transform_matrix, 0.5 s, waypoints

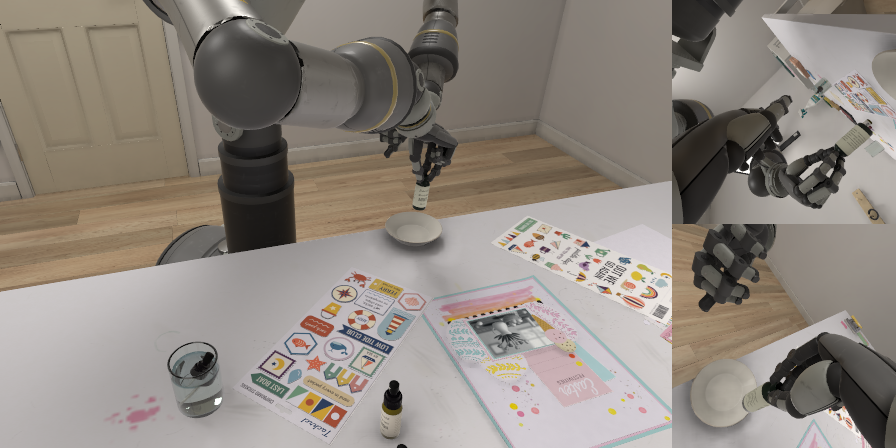R 403 -11 901, 0 -2 -100, 37 93 -1, 4, tips 12 30 104, 20 48 105, 4 47 105, -8 36 47, -18 35 42. L 356 67 931, 70 -72 1, 72 70 -1, 0, tips 54 -81 67, 19 -68 88, 4 -71 93, -11 -65 88, -27 -57 77. Camera 635 -760 1293, -40 74 -54, 88 48 0
right matrix: -0.927 0.375 -0.002 0.403 0.375 0.927 -0.015 -0.011 -0.004 -0.015 -1.000 0.901; gripper: 0.004; thumb: 0.012 0.030 0.104; index: 0.020 0.048 0.105; middle: 0.004 0.047 0.105; ring: -0.008 0.036 0.047; little: -0.018 0.035 0.042
left matrix: -0.002 0.715 0.699 0.356 -0.016 0.699 -0.715 0.067 -1.000 -0.013 0.010 0.931; gripper: 0.000; thumb: 0.054 -0.081 0.067; index: 0.019 -0.068 0.088; middle: 0.004 -0.071 0.093; ring: -0.011 -0.065 0.088; little: -0.027 -0.057 0.077

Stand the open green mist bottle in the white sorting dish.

right matrix: -0.927 0.375 0.000 0.384 0.375 0.927 -0.002 0.014 -0.001 -0.002 -1.000 0.847; gripper: 0.000; thumb: 0.013 0.043 0.100; index: 0.019 0.042 0.103; middle: 0.004 0.040 0.101; ring: -0.008 0.035 0.048; little: -0.018 0.034 0.043
left matrix: 0.000 0.709 0.705 0.339 -0.004 0.705 -0.709 0.101 -1.000 -0.003 0.003 0.932; thumb: 0.054 -0.080 0.067; middle: 0.004 -0.071 0.094; ring: -0.012 -0.065 0.089; little: -0.027 -0.058 0.077
